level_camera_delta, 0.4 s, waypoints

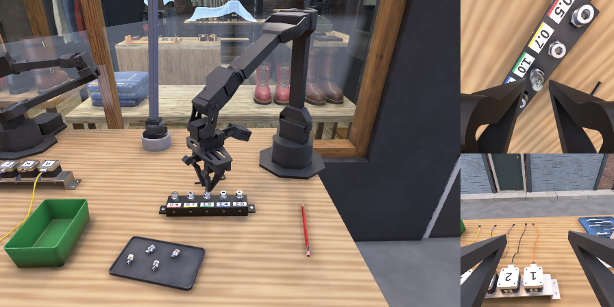R -773 266 706, 0 28 -96, -100 -4 -1, 66. L -52 405 577, -1 100 2, -54 -2 84, 25. Camera 476, 0 48 88, 100 -1 0

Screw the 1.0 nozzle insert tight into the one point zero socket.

R500500500500500500500 L501501501497496500500
